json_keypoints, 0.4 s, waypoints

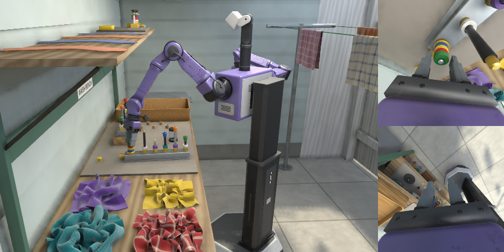R 383 -430 272, 0 0 -100, -95 -32 0, 33. L 359 584 111, 4 21 -98, -99 16 0, 43. Base. Camera -924 1494 749, 64 -69 -33, -73 -68 0
{"right": {"points": [382.9, -430.1, 392.3, 407.9, -421.6, 272.3, 357.6, -438.5, 272.4]}, "left": {"points": [354.5, 558.8, 227.9, 327.6, 588.8, 110.6, 390.0, 579.0, 110.8]}, "base": [0.0, 0.0, 0.000]}

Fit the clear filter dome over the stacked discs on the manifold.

{"right": {"points": [381.8, -430.4, 392.3, 407.5, -422.2, 272.4, 357.2, -439.1, 272.2]}, "left": {"points": [354.5, 558.7, 252.9, 327.6, 588.9, 135.6, 390.0, 579.0, 135.8]}, "base": [0.0, 0.0, -0.001]}
